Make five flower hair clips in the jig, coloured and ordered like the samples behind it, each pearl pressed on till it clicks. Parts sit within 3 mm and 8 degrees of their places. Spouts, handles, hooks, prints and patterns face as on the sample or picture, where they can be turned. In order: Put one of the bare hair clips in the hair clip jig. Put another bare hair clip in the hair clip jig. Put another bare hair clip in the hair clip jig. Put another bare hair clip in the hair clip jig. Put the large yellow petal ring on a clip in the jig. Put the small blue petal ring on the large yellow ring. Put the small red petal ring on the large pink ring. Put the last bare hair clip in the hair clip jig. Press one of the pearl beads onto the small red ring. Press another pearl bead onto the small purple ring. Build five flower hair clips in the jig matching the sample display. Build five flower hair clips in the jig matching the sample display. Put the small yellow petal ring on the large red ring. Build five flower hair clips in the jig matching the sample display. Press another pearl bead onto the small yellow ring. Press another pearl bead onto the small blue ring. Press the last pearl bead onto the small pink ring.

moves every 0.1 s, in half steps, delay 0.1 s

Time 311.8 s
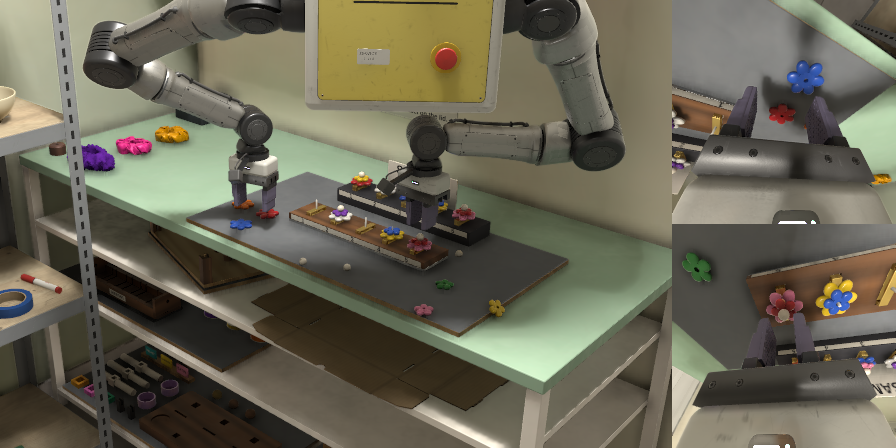C524 R541684669500600500426500567025e623637667 L450692708501600500410501545061e391600676

L484504501
L493502500500498500500
hold
hold
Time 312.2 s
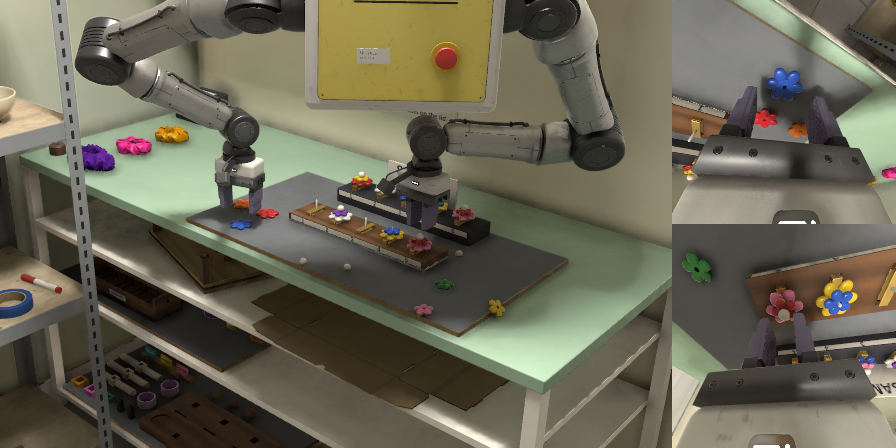C524 R541684669500600500426500567025e623637667 L447693709500600500410500543061e390599674

hold
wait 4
L500514500
L500530500
L502538499
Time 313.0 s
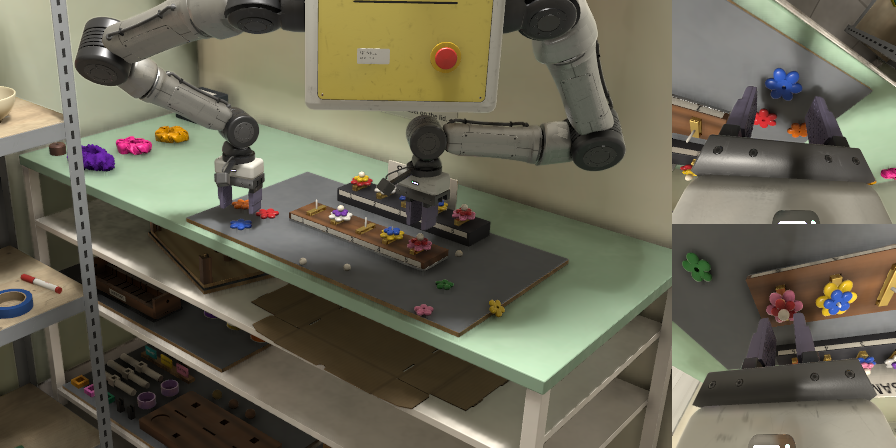C524 R541684669500600500426500567025e623637667 L447695709500600500409500543061e391601675

L500538500
L500528500
L500518500
L500510500
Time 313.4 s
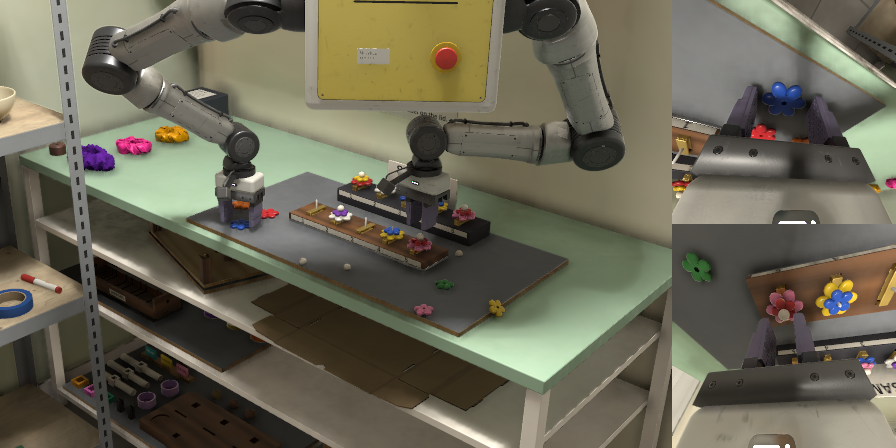C524 R541684669500600500426500567025e623637667 L447702709500600500410500543061e393604675

hold
L500502500
hold
L500500500
hold
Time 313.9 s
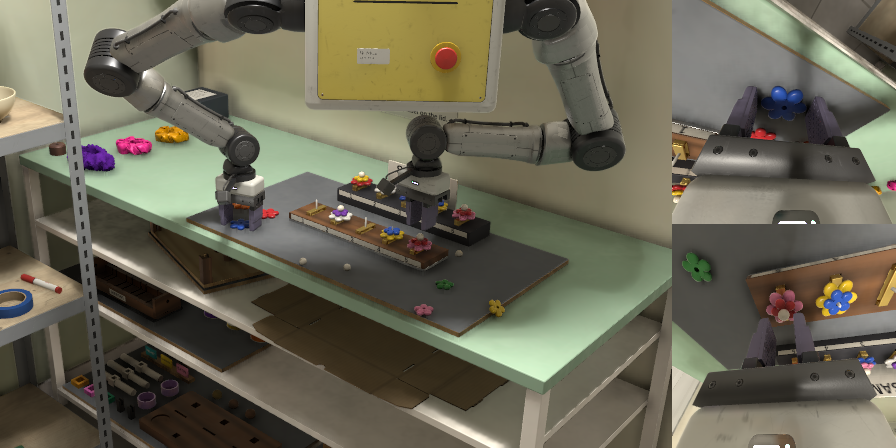C524 R541684669500600500426500567025e623637667 L447703709500600500410500543061e393605675

hold
hold
hold
L500500500500500500491
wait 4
L500502500500500500497
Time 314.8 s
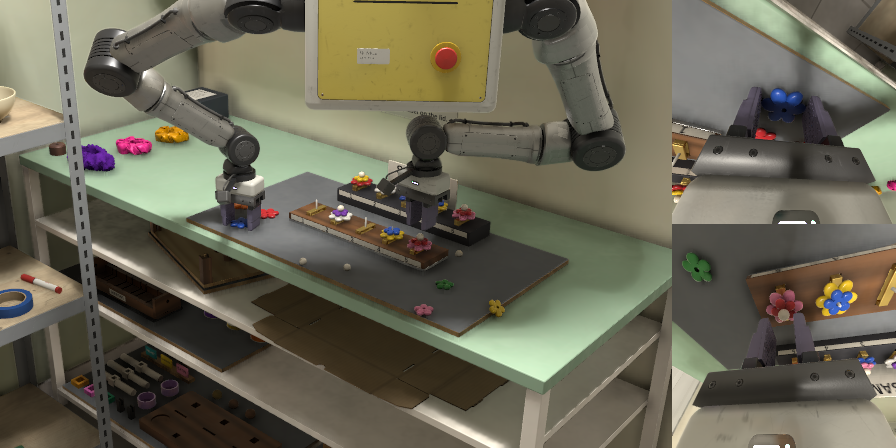C524 R541684669500600500426500567025e623637667 L447703709500600500410500543052e393605675

hold
L500502500
hold
R501500497500498500519 L500498500
R499502484500496500500e498500501 L502482499
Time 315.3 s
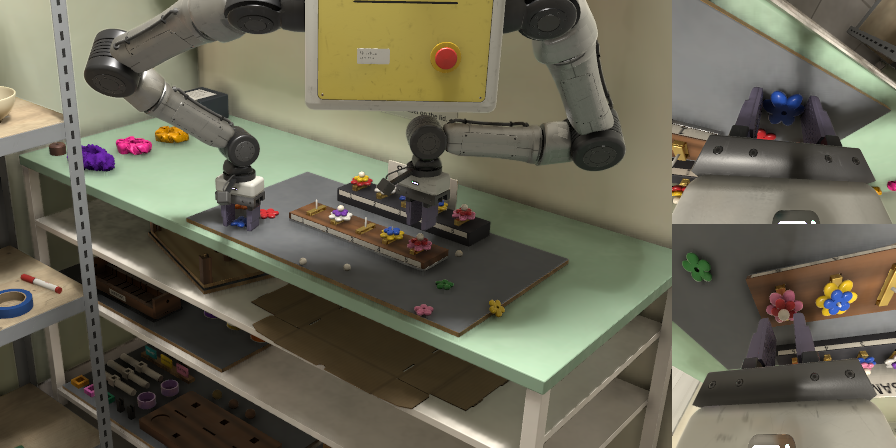C524 R541684669500600500426500567025e623637667 L447704709500600500410500543049e393605675

R497506464500494500500e499506494 L508464497500502500503
R495510435500488500500e493516478 L527446495500504500500
R495514409500484500500e490524466 L554438488498506501500
R495516397500482500500e487526461 L579454479498510501500
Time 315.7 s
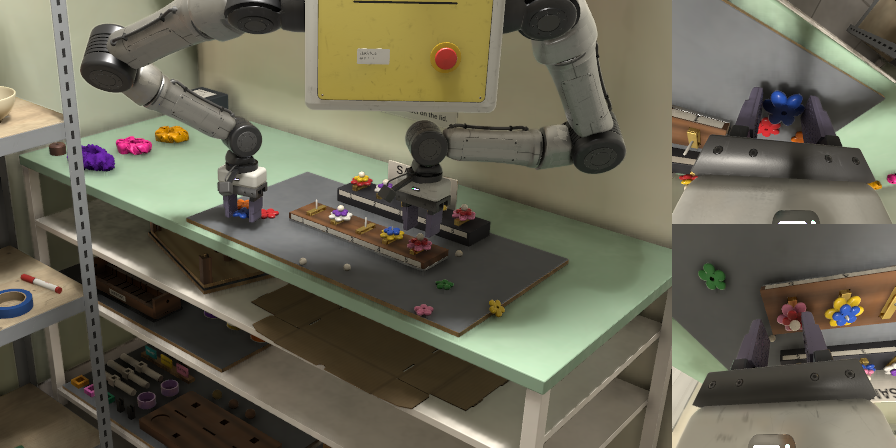C524 R540686658500600500421500561044e622640663 L451694708500600500410500544049e392602677

R495516394500480500500e484526460 L597476477500512500500
R495516394500480500500e481526458 L604488475500512500497
R494516393500480500500e480526456 L604490475499514498500
R494516395500480500500e477526456 L602490474499514498500
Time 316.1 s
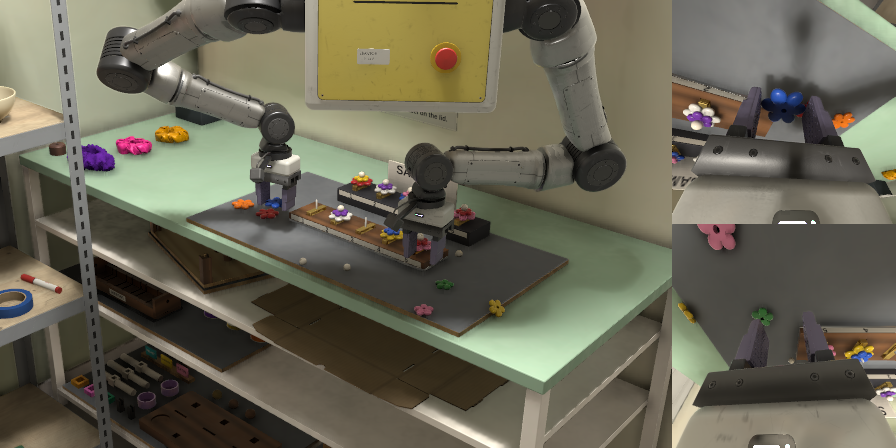C524 R539690635500600500413500549044e618646654 L472689703500600500415500552052e403608685

R493514403500482500500e476524458 L603490476500512500509
R496510429500486500500 L604490475500512500500
R498506456497490499500 L604488475500514500500e584530540
R501504478 L601488477500514500500e587526537
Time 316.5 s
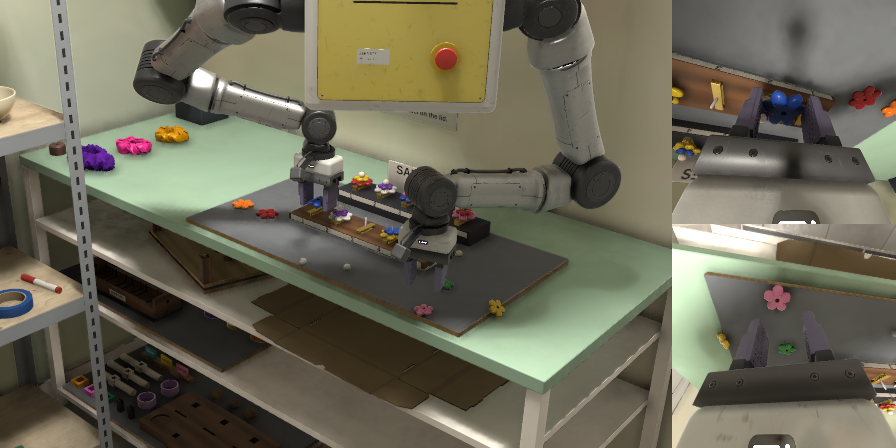C524 R538692616500600500407500538044e614650647 L495686697500600500420500561051e420616694

R500502493500500500500 L593490479500512500500e582524529
L569494483500508500500e563518517
L542496488500504500500e539510509
L518498496
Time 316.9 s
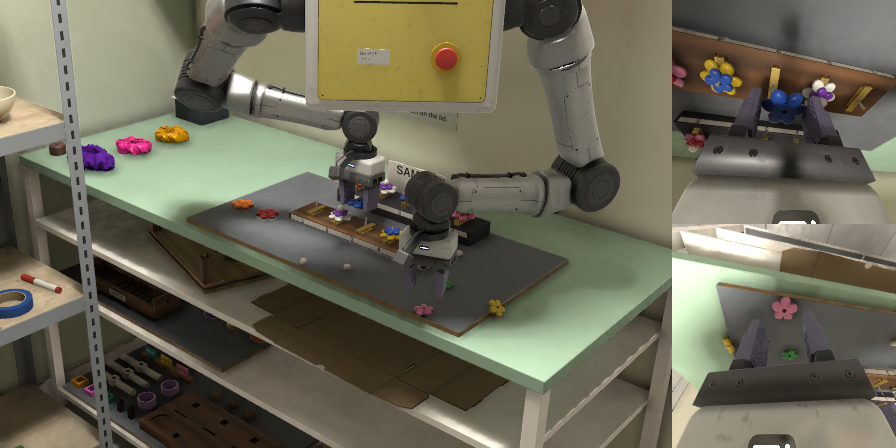C524 R538693614500600500407500537044e613650646 L513684693500600500425500566051e434620698

hold
hold
L500500500
hold
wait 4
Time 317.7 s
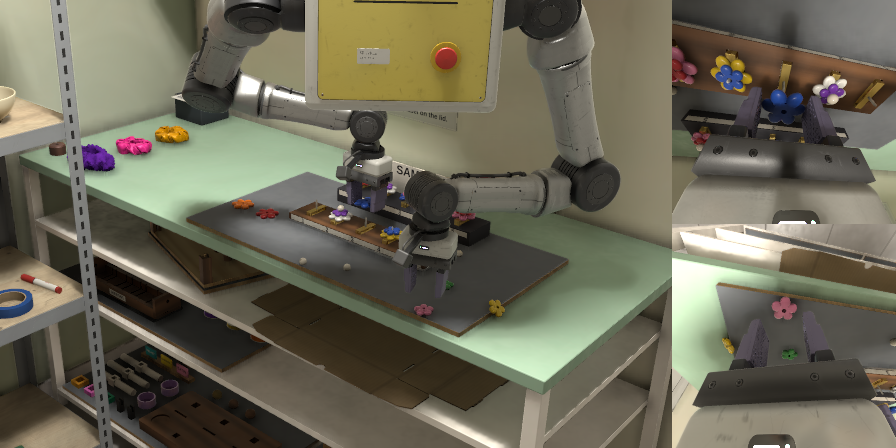C524 R538693615500600500407500537044e613650646 L514684693500600500426500567051e435620699

R500510500 L500512500
R500522500 L500524500
R501534497 L502532499500502500500
R502538499 L502534499
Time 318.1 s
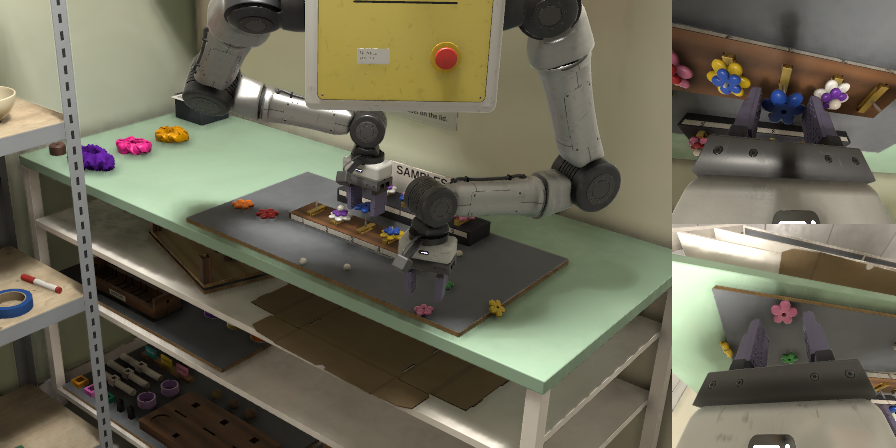C524 R538697614500600500407500537044e614650645 L515689693500600500426500567051e436622697

R500530500 L500530500
R498518501e497500507 L498524501
R498512501 L500520500
R501510502 L500516500
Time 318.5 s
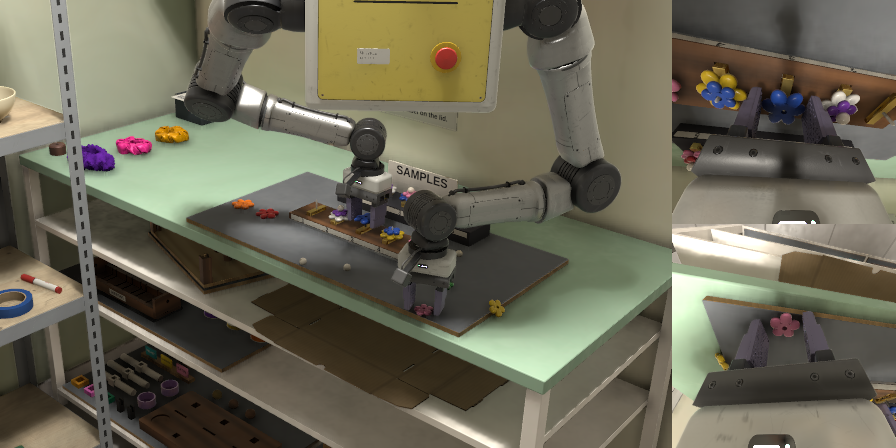C524 R538702615500600500407500537044e613650646 L515695693500600500426500567051e437624696

R502506499 L500508500
L500504500
hold
R500500500
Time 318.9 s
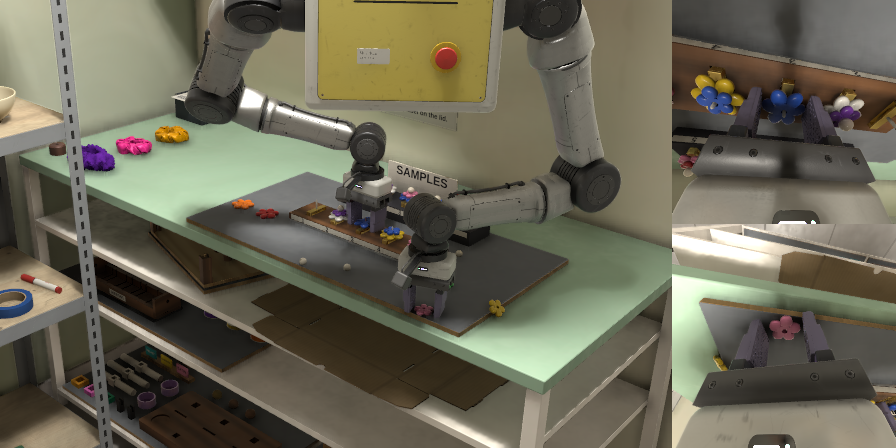C524 R538703614500600500407500537044e613650645 L515696693500600500426500567051e437625695

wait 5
R500500500500498500490 L500500500500500500510
hold
R500500500500500500500
hold
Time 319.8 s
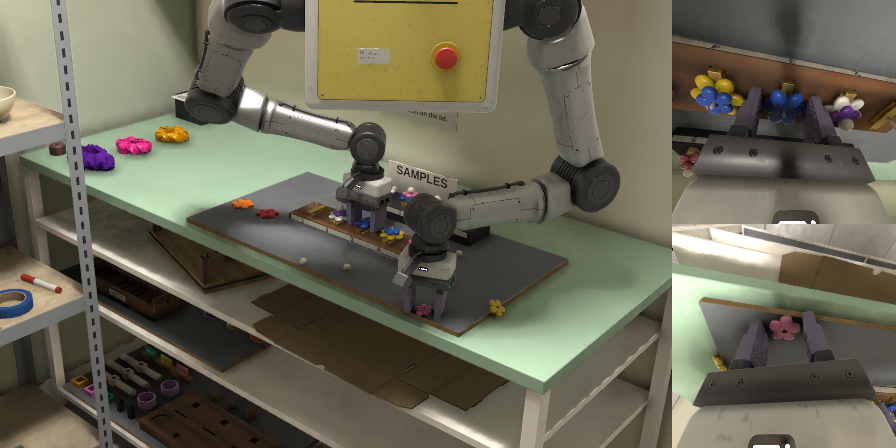C524 R538703614500600500407500536038e613650646 L515696693500600500426500567053e437624695

R500502500
hold
R500502500
hold
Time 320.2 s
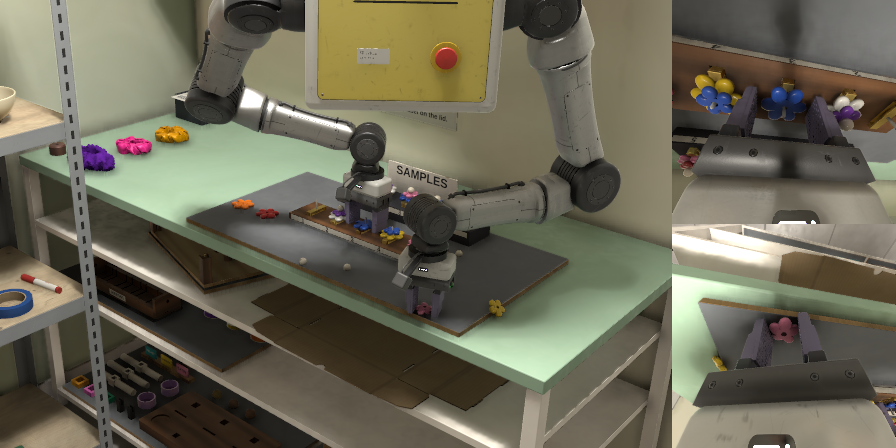C524 R538703614500600500407500536034e613650645 L515696693500600500426500567061e437624695

hold
R500498500 L500498500
R498482501 L498486501
R497464507 L493470504
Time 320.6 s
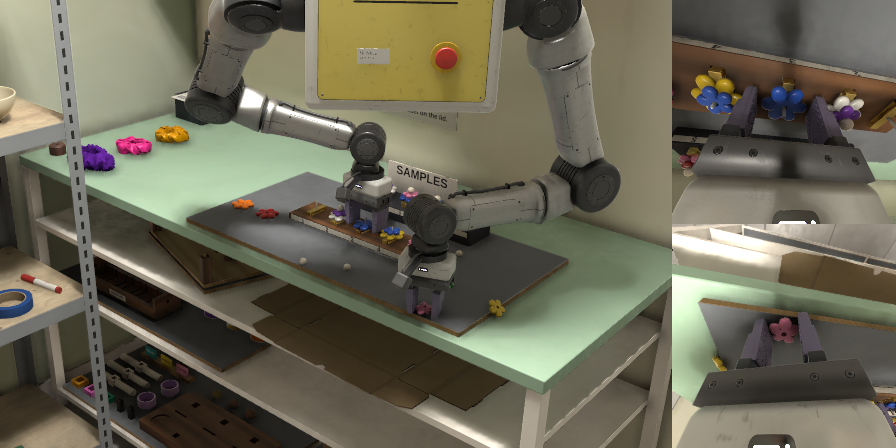C524 R538702614500600500407500536034e613650645 L515695693500600500426500567061e437624696

R490446530500498500500e494496525 L475454513
R484440557500494500500e488494545 L455448526500504500500
R476454581500492500500e484490557 L432466542500506500500e437452509
R470474595500490500500e479484565 L418490549500506500500e431454499
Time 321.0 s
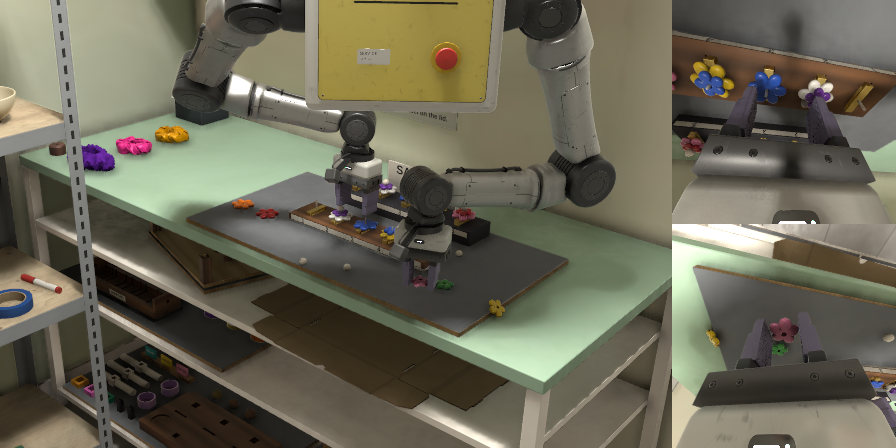C524 R535691626500600500406500533034e612649654 L505685698500600500428500569061e427616698

R468484600500490500500e479480568 L413504550500508500500e430458487
R469488602500490500500e480476567 L413506550500508500500e436462484
R470488603500490500500e481476564 L413506550500506500500e442464482
R470488603502490499500e479474560 L413508550500506500500e446466482
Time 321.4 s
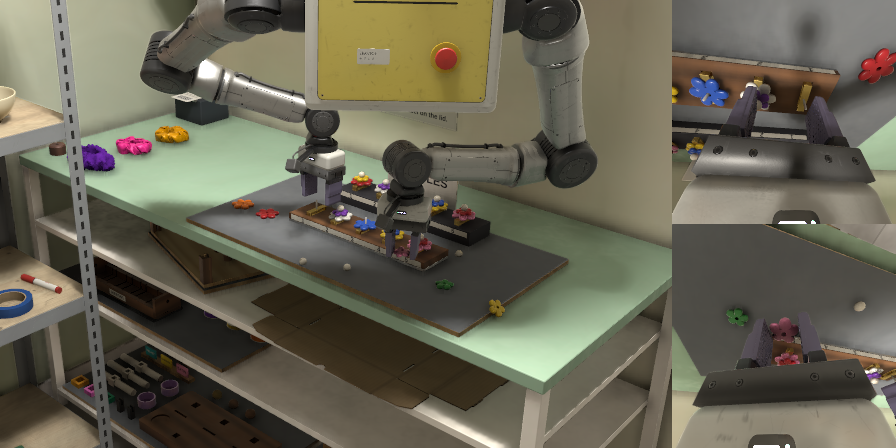C524 R528687648500600500403500525034e607644668 L486686709500600500432500573061e412607694

R469488602502490499500e480472558 L414508551500508500500
R469488602500490500500e478468556 L415508549500508500500
R469488602500490500500e477468554 L417510548500506500500
R471486601500490500500e477468550 L425514542500506500500
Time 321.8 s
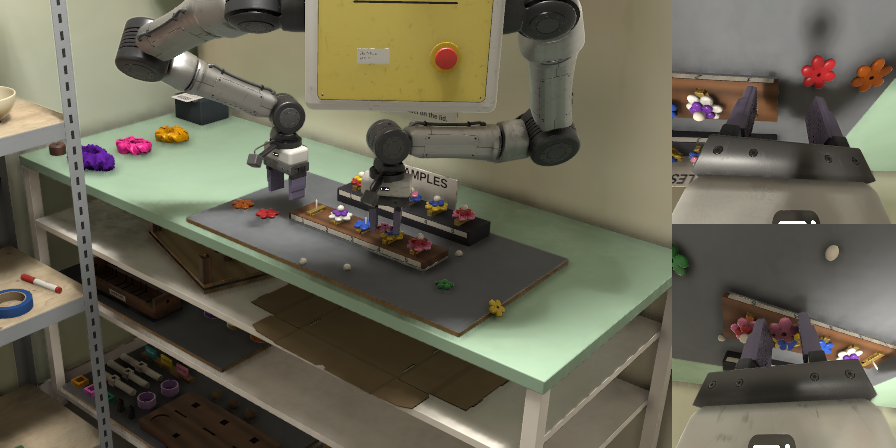C524 R521685671500600500402500518034e602637681 L467688720500600500436500577061e403601690

R472488598500492500500e478468547 L452520525
R473488592501492502500 L481522512
R481492568501492502500 L497516502
R488494541 L500508500
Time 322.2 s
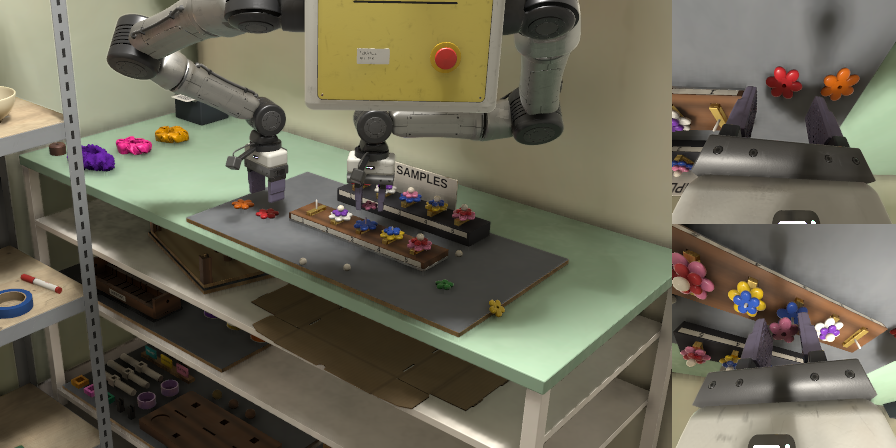C524 R515682690500600500401500511034e597631689 L460692724501600500437500578061e402601689

R493498519
hold
R501500502
hold
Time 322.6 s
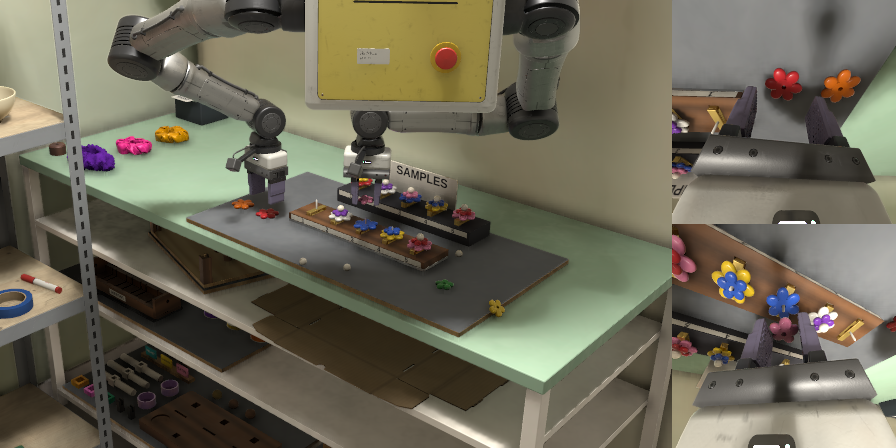C524 R515682693500600500401500511034e596630690 L460693724500600500437500578061e402601689

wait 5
R500512500 L500512500
R500526500 L500524500
R502536499 L500534500500502500500
R500540500 L500536500
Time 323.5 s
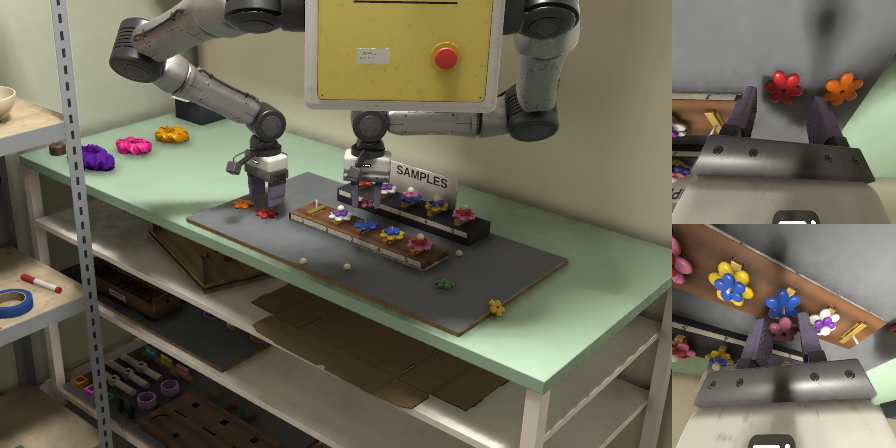C524 R515686693500600500401500511034e596632689 L460696724500600500437500578061e404603689

R500534500 L500530500
R500524500 L500520500
R500516500 L500512500
R500512500 L500508500
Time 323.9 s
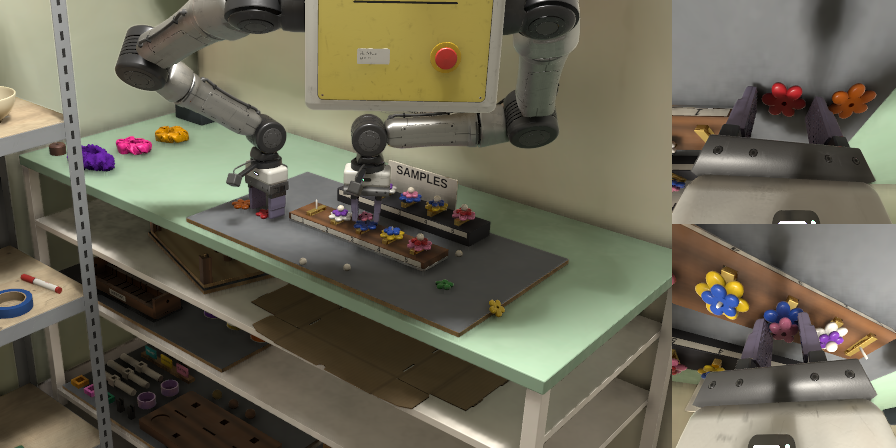C524 R515692693500600500401500511034e595634687 L461702724500600500438500578061e406606689

R500508500 L500506500
R500504500
hold
hold
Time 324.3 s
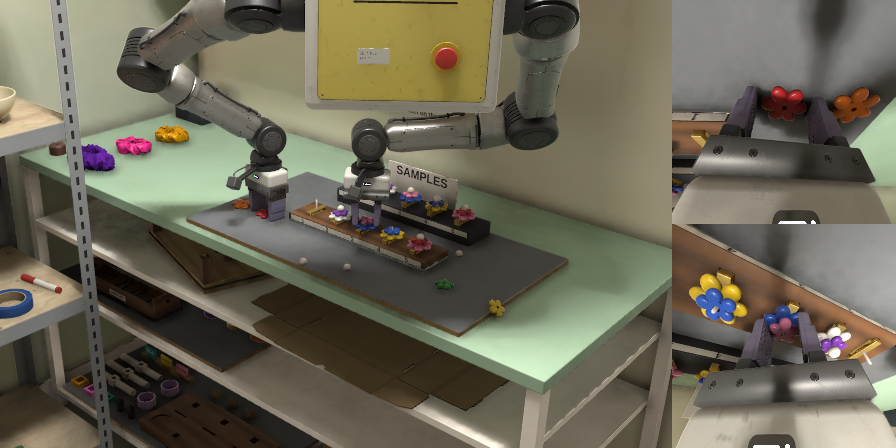C524 R515694693500600500401500511034e595634687 L461703724500600500438500578061e406607689

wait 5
R500500500500498500510 L500500500500498500490
hold
hold
hold
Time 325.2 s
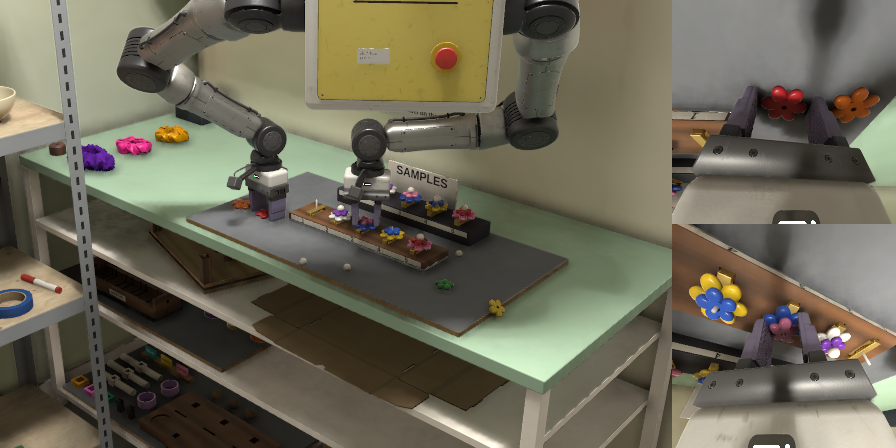C524 R515694693500600500401500510034e595634687 L461703724500600500437500578053e406607689

L500502500
hold
L500502500
hold
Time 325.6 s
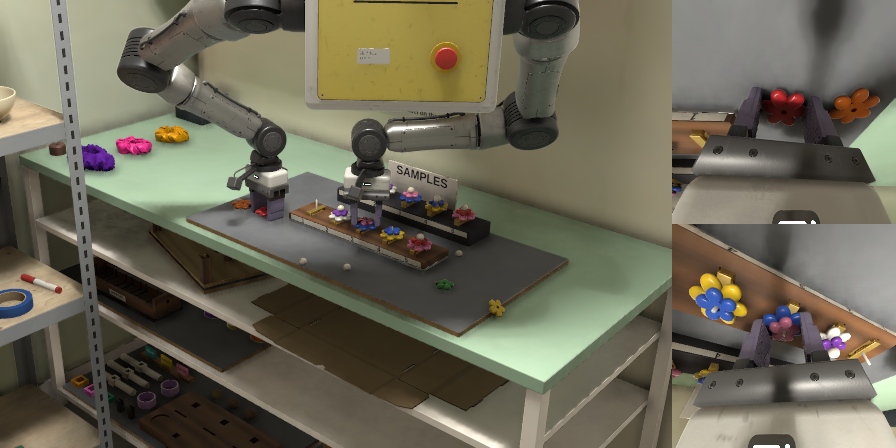C524 R515694693500600500401500510044e595634687 L460703724500600500437500578051e406607689

hold
R500498500e498494508 L500498500
R502484499 L500484500
R506468494501498502500 L504468500
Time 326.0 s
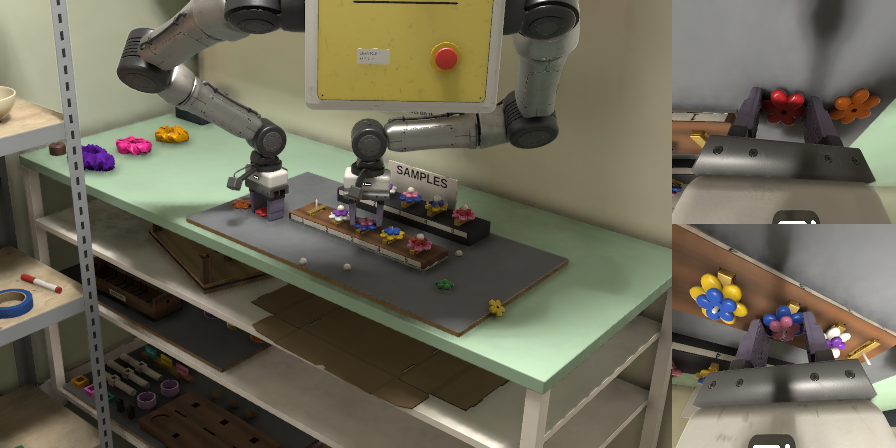C524 R515692692500600500401500510044e595633688 L461702724500600500437500578051e405606689

R521458470506492506500 L520448494500498500500
R541458446511484510500 L540436489500494500500
R559474428514478510500 L567444482500490500500e514486522
R565492419515474512500 L583460478500488500500
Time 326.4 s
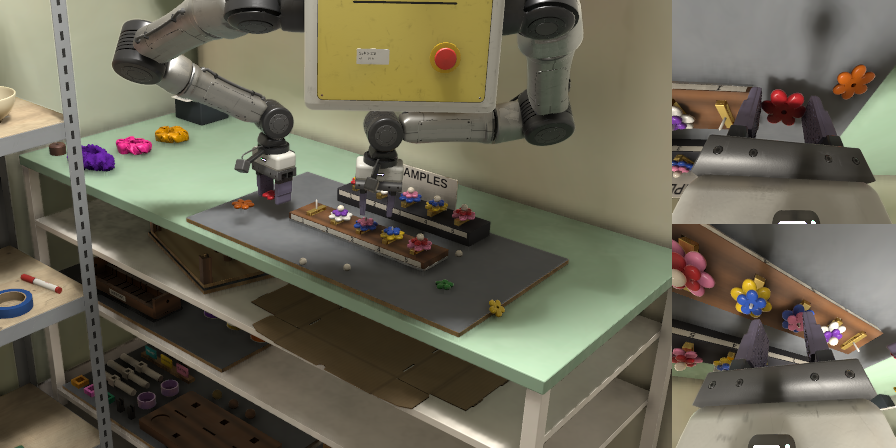C524 R523684682493600507400493499044e607631686 L469690721500600500434500575051e405602691

R566500416516474514500 L588472478498486501500
R565500415518474514500e580494455 L583478478498486501500
R565500415519474512500e576490452 L560486483500490500500
R564498417519476512500e575490443 L537492491
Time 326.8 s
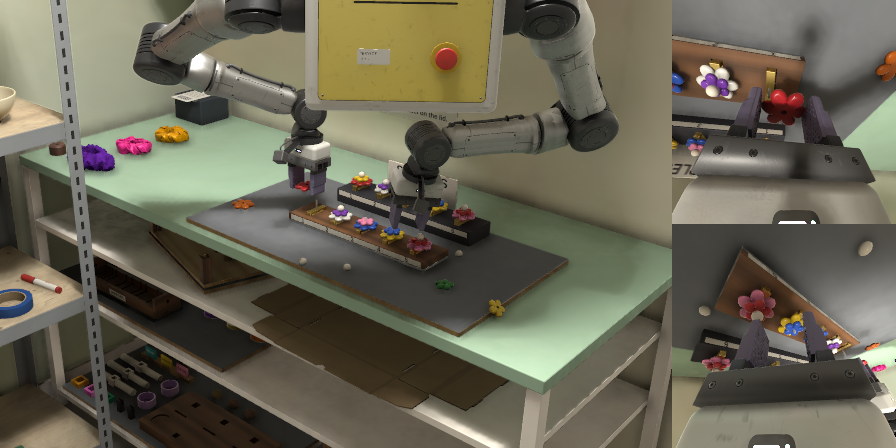C524 R537684664481596518404485478044e625630675 L486685717500600500427500568051e414606696

R563500416521476511500e574490437 L516496495500498500500
R564500417522476510500e572486434 L508498497
R565500419522476510500e574480425
R562498419522476510500e579474401
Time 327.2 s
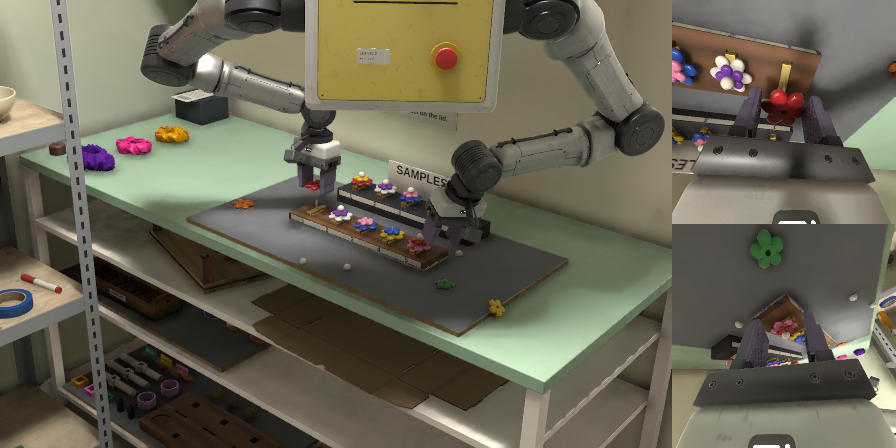C524 R551684646469591528411483458044e641627660 L488684716500600500426500568051e415606697

R564498417524478508500e582466378
R564498417524478508500e576454379
R567498418525478506500e563446397
R564502422527480505500e547446414
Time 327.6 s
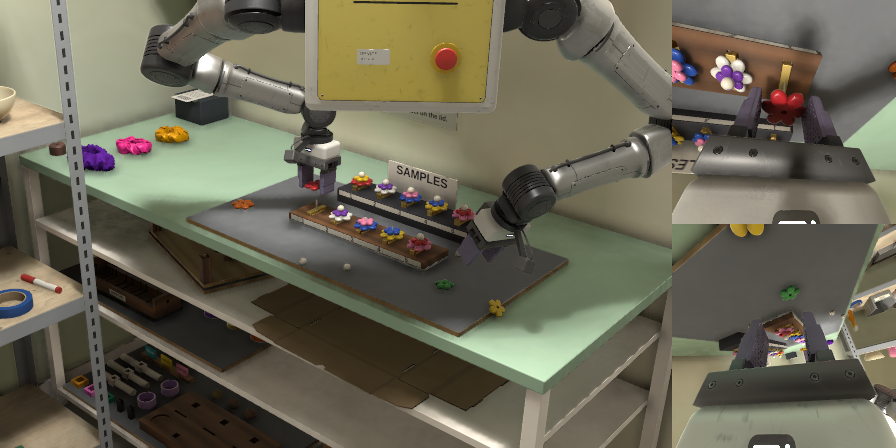C524 R566683627458583538421487440044e658618635 L488684716500600500426500568051e415606697

R552524429525482506500e527464434
R543546440519484504500e508490460
R526548467511490503500
R508538490
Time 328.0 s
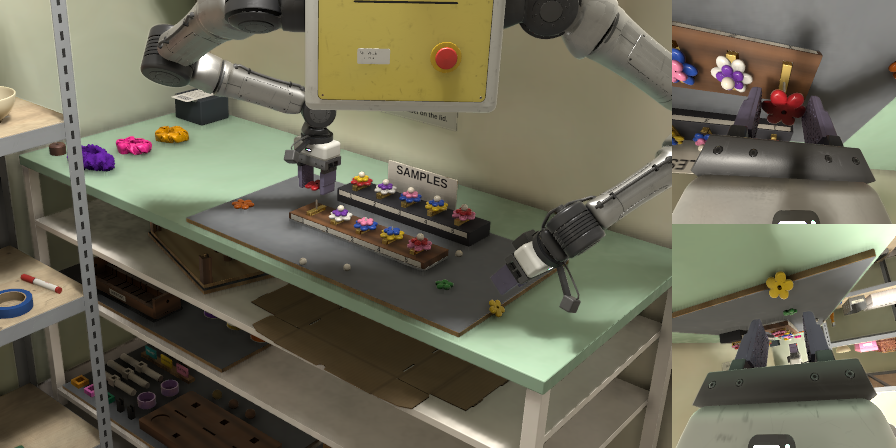C524 R576691614451575544429494430044e661614626 L488685716500600500426500568051e415606697

R501522502
R500510500
hold
hold
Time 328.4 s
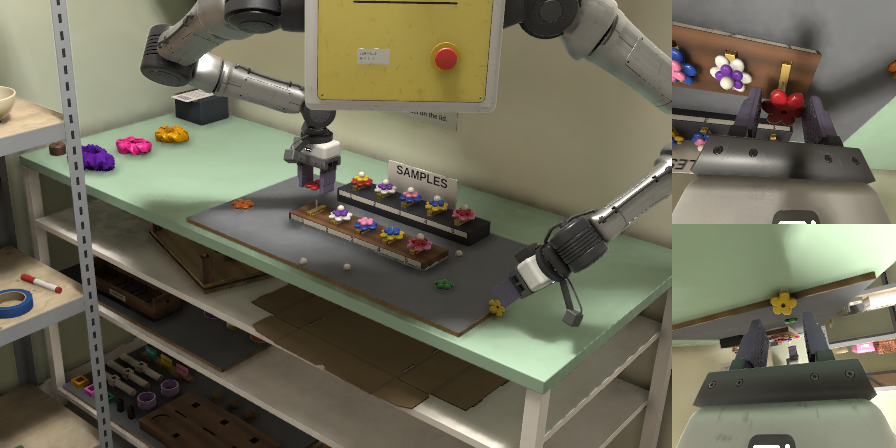C524 R576694614451575544428494430044e660615626 L488684717500600500426500568051e415606697

hold
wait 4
R494508506 L500512500
R488518510 L502524499
R483526515 L500532500
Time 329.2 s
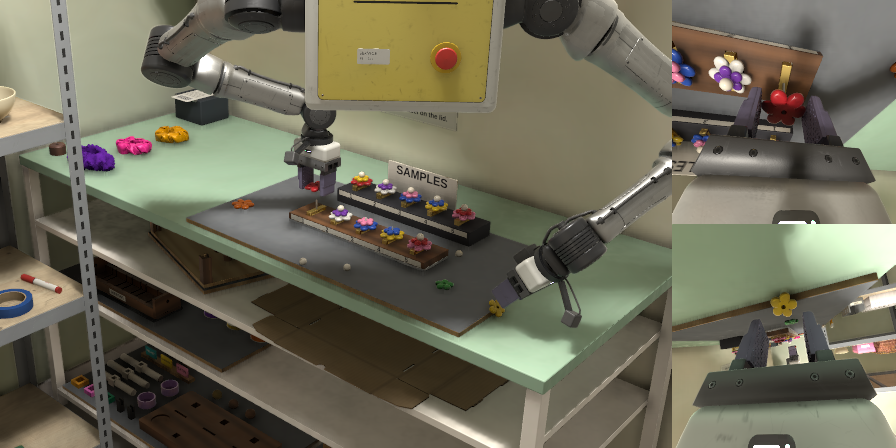C524 R575696615451575544428494430044e659617626 L488687716500600500426500568051e416608697

R482528516 L500534500
R485522514 L500530500
R489514509 L500524500
R494510506 L499520498
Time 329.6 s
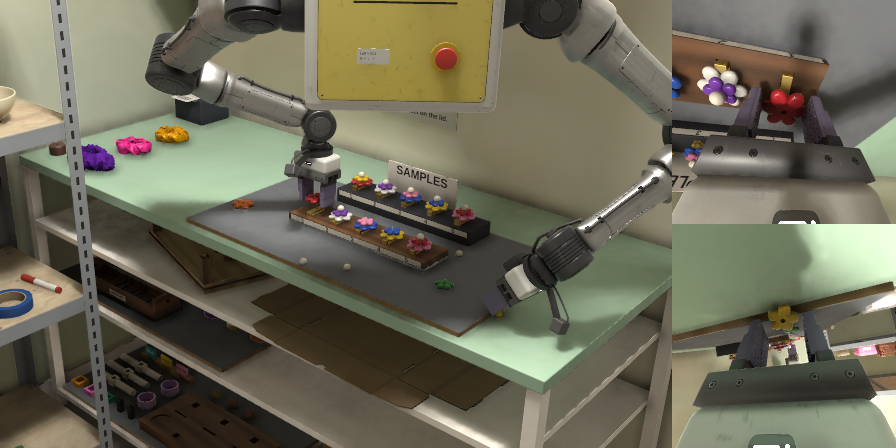C524 R571701618451575544428494430044e656621627 L488693717500600500426500568051e418611696

R498506504 L499516498
R498504501 L500510500
R498502501
L500502500
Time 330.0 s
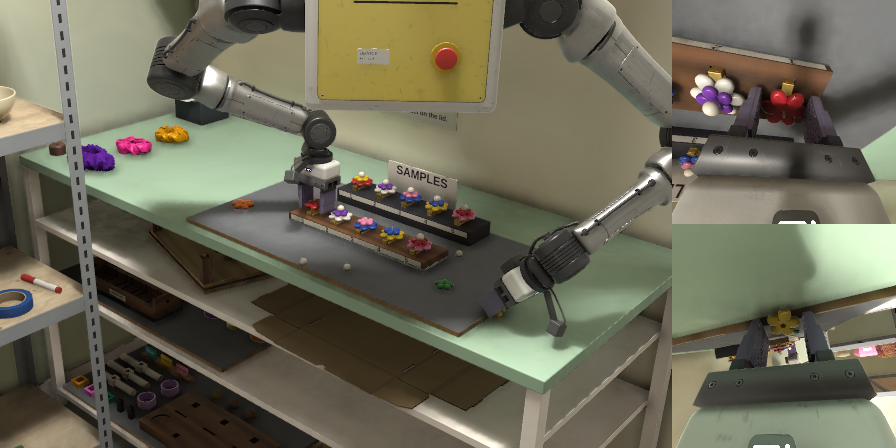C524 R571702619451575544428494430044e655622628 L488696716500600500426500568051e419612696

R498500501
hold
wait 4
R500500500502500499490 L500500500500500500510
hold
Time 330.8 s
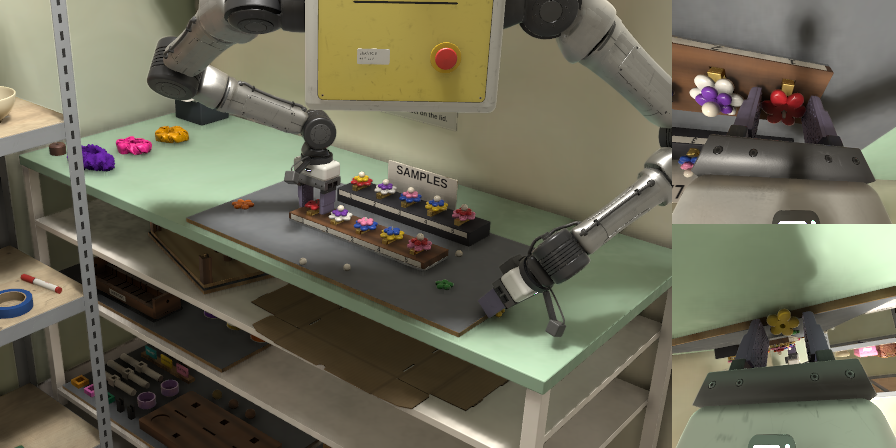C524 R570702619451575544428494430044e655622628 L488696716500600500426500568051e419612696

hold
hold
hold
R500502500
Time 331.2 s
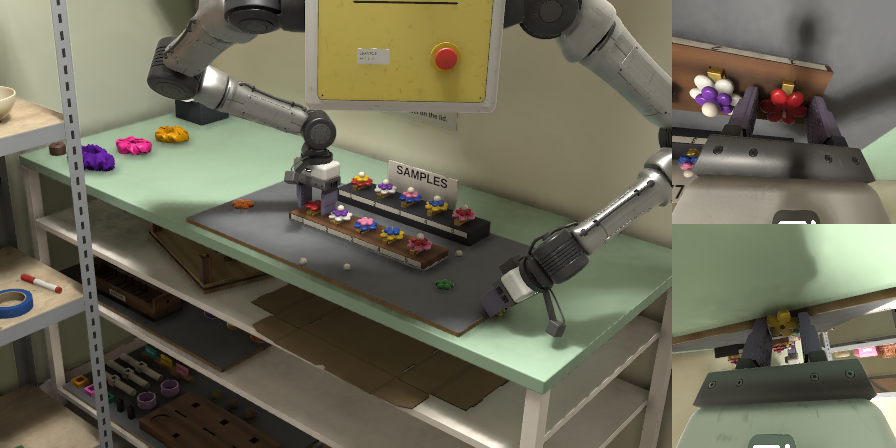C524 R571702619451575544428495430034e655622628 L488696716500600500426500568061e419612696

R498502501
hold
hold
R500498500 L500496500
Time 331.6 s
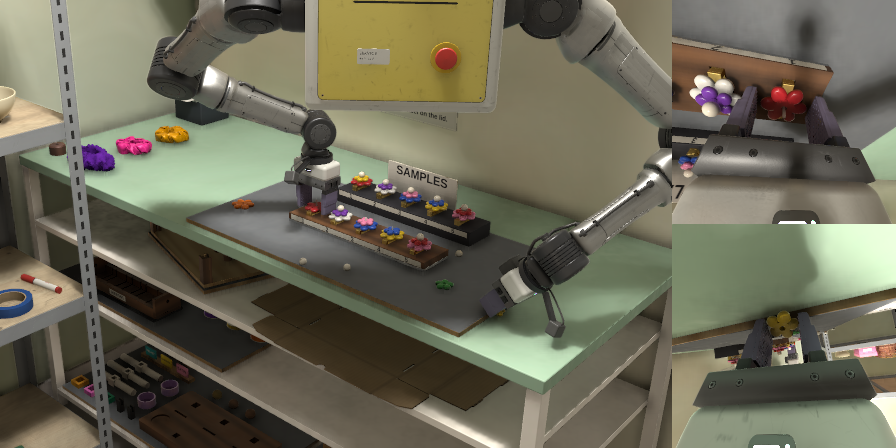C524 R570702619451575544428495430034e655622628 L488696716500600500426500568061e419612696

R500482500e506492506 L498482501
R499464503498500501500e513482506 L492466505
R493440511497502499500e519474504 L466450514
R482422523494504499500e520472506 L438444522
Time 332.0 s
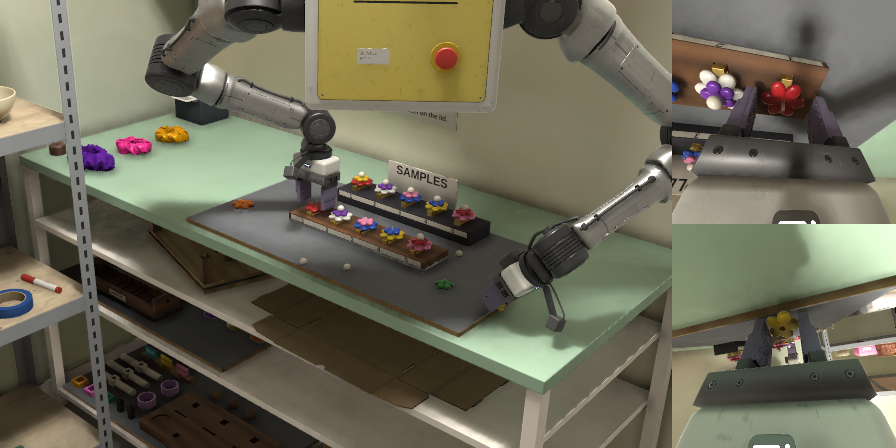C524 R570697620451575544428494431034e657619629 L487691717500600500426500568061e414608695

R464426541490508499500e508488516 L415462530
R450440560486512497500e491512531 L403486537
R440464570483514496500e471534544 L397500539
R435484576482514497500e455546556 L395500540
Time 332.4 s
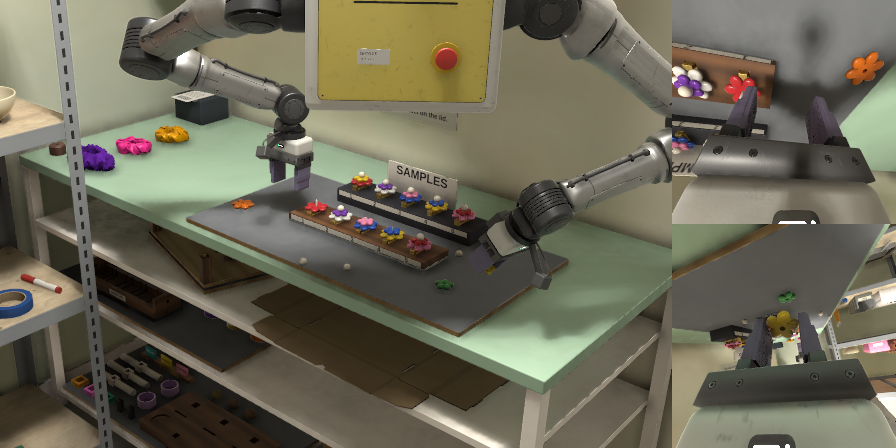C524 R562682630456580540423490437034e655621635 L468684724500600500426500568061e402599690

R434498579482516497500e446552565 L395500540500498500500
R437502580482516495500 L397500539
R437502580481516493500 L400500537
R436502578481516493500 L406500535e478478483
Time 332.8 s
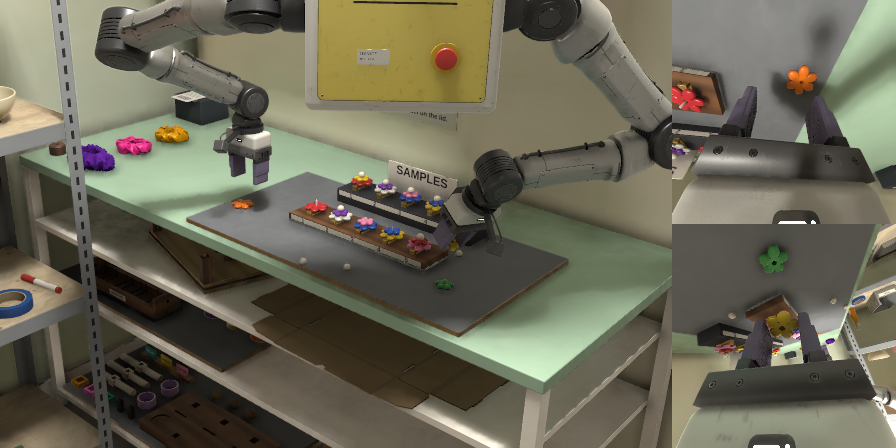C524 R547681647463587534416485448034e642632649 L445684732500600500426500567061e394594684

R436502578482518495500 L430500527
R436500578482518495500e425524568 L456500516
R437500577483518492500e422518568 L480502506
R437502580483518492500e420516560 L492502503
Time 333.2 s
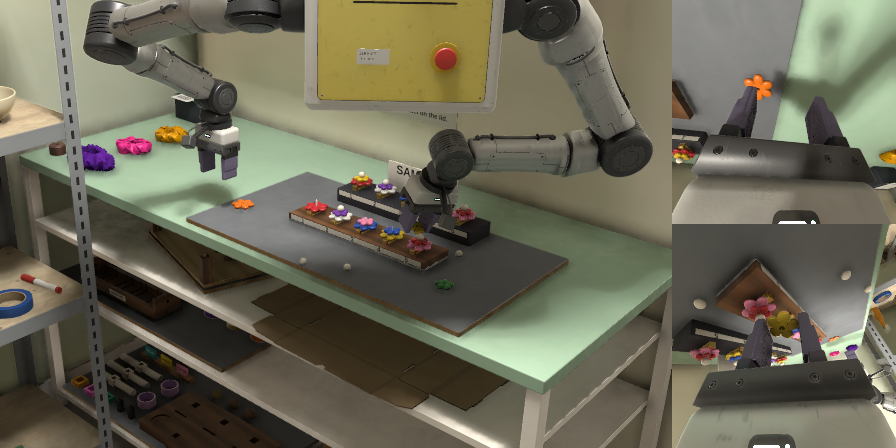C524 R533681665471592526409483462034e625638664 L431684737500600500426500567061e392592682

R436502578484518493500e421512554
R436500578486518492500 L500500500
R436500578485518491500
R436500578485518491500
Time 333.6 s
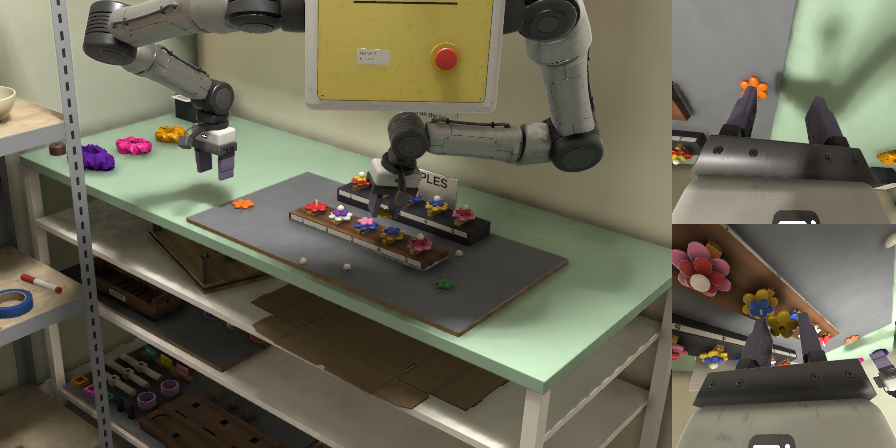C524 R518682682481597518404485477034e607640675 L431684738500600500426500567061e392592682

R437500580487520491500
R437500580487520491500e412488541
R436500578486518490500
R436500578488518489500
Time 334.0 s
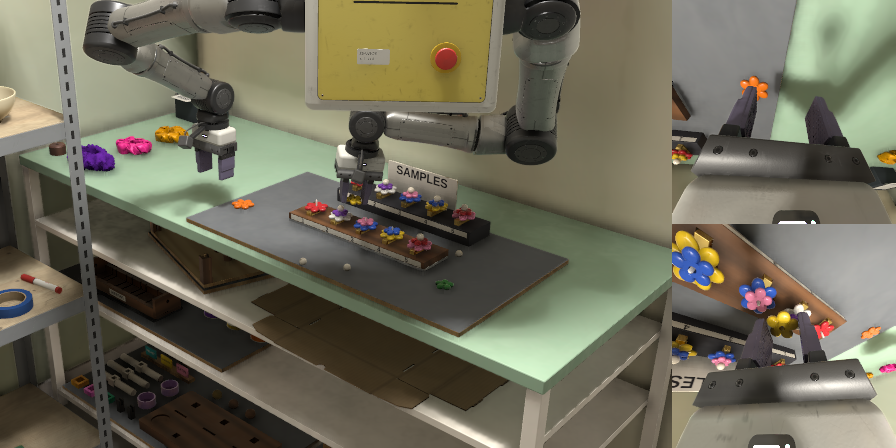C524 R504682700490599509401490493034e587637684 L431684738500600500426500567061e392592682

R437500577489518490500
R443500571489518490500
R457500553493514493500
R474500533497508495500
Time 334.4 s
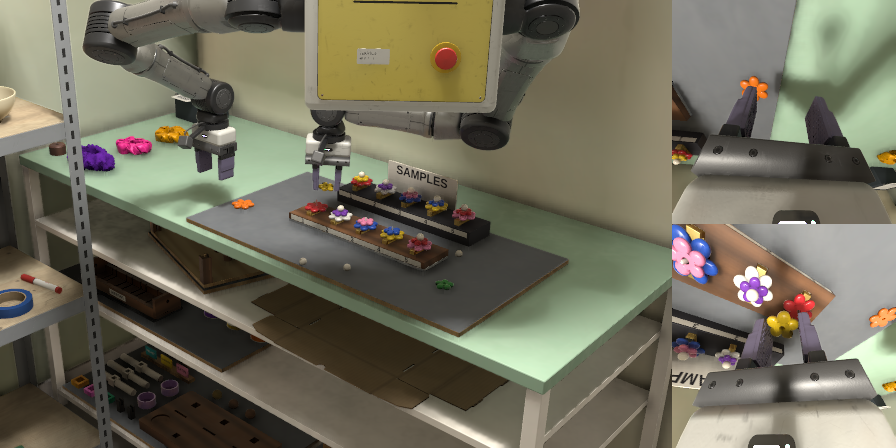C524 R491682716498600500400498507034e567632689 L431684738500600500426500567061e392592682

R491502515 L502500499
R497500507
hold
hold
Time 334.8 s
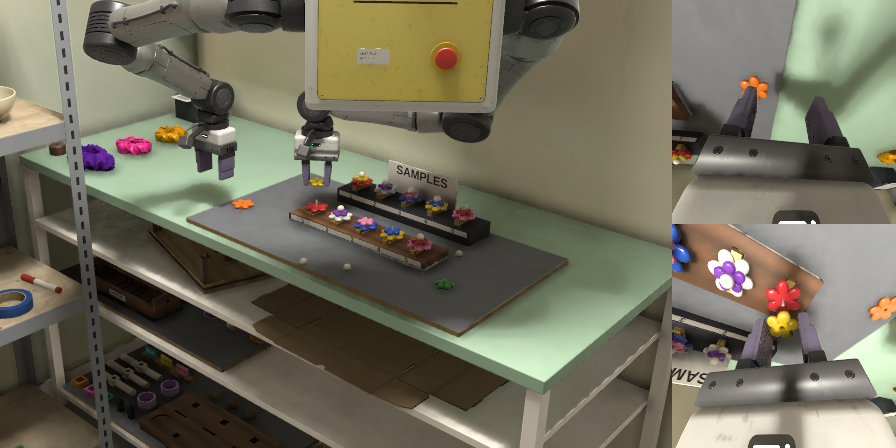C524 R488682719500600499400500509034e565631689 L431684738500600500426500567061e392592682

hold
hold
R500500500500502500500
R500500500
hold
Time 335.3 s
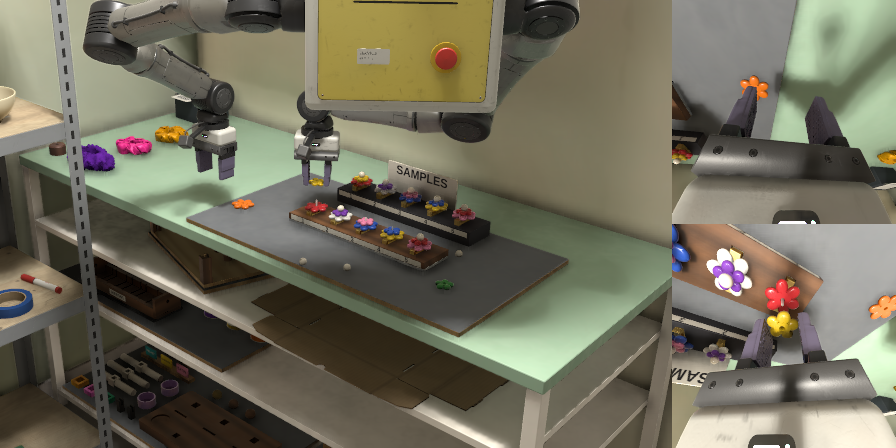C524 R488682719500600500400500510034e565631689 L431684738500600500426500567061e392592682

hold
R500512500
R500526500
R500538500
R500542500
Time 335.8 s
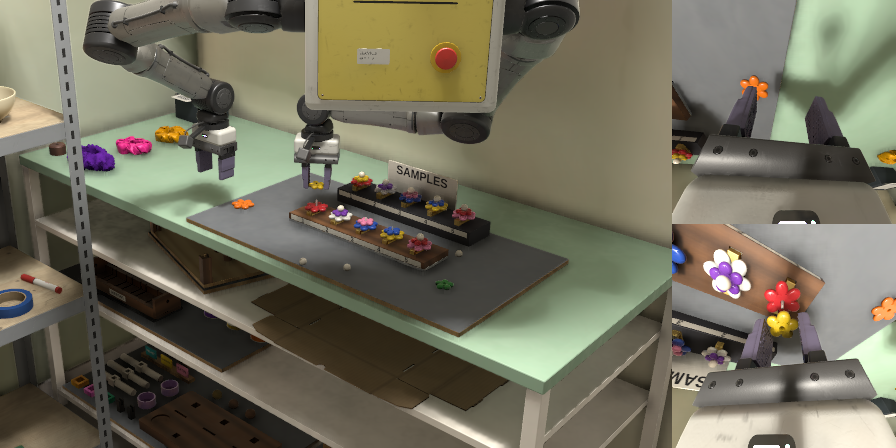C524 R488686719500600500400500510034e564632688 L431684738500600500426500567061e392592682

R499534498
R499522498
R500516500
R501512502
